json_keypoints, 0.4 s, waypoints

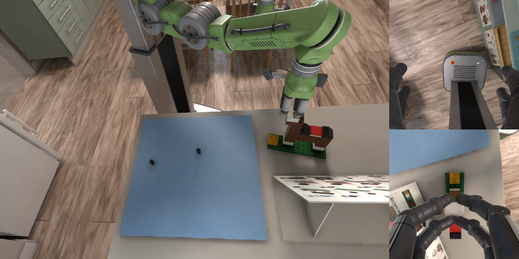R 556 -304 1056, 1 -1 -100, -15 99 -1, 4, tips 19 -10 147, 18 10 147, -18 9 145, -18 -9 145. L 368 119 988, 0 0 -100, 0 -100 0, 126, tips 18 74 147, 18 -74 147, -18 -74 147, -18 74 147. Base. Camera 526 -744 1565, -33 46 -83, 90 42 -13
{"right": {"points": [555.4, -303.1, 1176.1, 558.1, -315.9, 1056.2, 554.5, -292.4, 1056.0], "thumb": [18.5, -9.6, 146.6], "index": [18.4, 10.2, 146.6], "middle": [-18.4, 8.9, 145.1], "ring": [-18.4, -9.0, 145.2]}, "left": {"points": [368.1, 118.8, 1107.7, 368.1, 45.7, 987.8, 368.0, 191.8, 987.7], "thumb": [18.4, 74.0, 146.6], "index": [18.4, -74.1, 146.5], "middle": [-18.4, -74.1, 146.5], "ring": [-18.4, 74.1, 146.5]}, "base": [0.0, 0.0, 0.000]}

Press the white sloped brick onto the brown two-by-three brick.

{"right": {"points": [556.0, -302.9, 1168.9, 556.8, -315.2, 1048.9, 553.1, -291.4, 1048.9], "thumb": [18.5, -9.9, 146.7], "index": [18.4, 10.4, 146.1], "middle": [-18.4, 11.9, 148.1], "ring": [-18.4, -11.1, 148.3]}, "left": {"points": [369.2, 118.4, 1107.4, 369.1, 45.4, 987.4, 369.1, 191.5, 987.5]}, "base": [-0.1, 0.0, 0.000]}
